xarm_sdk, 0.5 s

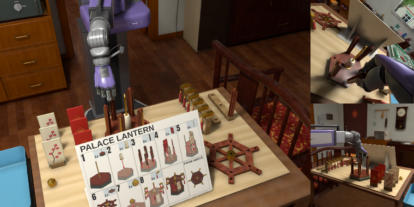R 639 -160 980, -13 4 -99, 98 -14 -14, 9, tips 16 38 123, 21 60 121, 3 65 121, -8 31 78, -18 32 70. Base. Camera 1677 -376 1803, -72 28 -64, 37 93 -1
arm.set_servo_cartesian([638.7, -160.0, 980.5, -172.2, -1.2, 81.9])
arm.set_gripper_position(83)
arm.move_thumb(16.0, 38.4, 123.3)
arm.move_index(21.3, 59.6, 121.2)
arm.move_middle(3.2, 65.3, 121.3)
arm.move_ring(-8.5, 31.5, 77.9)
arm.move_little(-18.0, 31.9, 70.1)
base.move(0.0, 0.0, 0.0)

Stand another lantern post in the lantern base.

arm.set_servo_cartesian([638.8, -159.0, 968.6, -172.3, -1.3, 81.9])
arm.set_gripper_position(0)
arm.move_thumb(15.5, 53.7, 117.5)
arm.move_index(20.8, 52.3, 118.9)
arm.move_middle(3.9, 57.8, 118.3)
arm.move_ring(-8.5, 31.4, 77.4)
arm.move_little(-17.4, 32.1, 70.5)
base.move(-0.1, 0.1, 0.0)
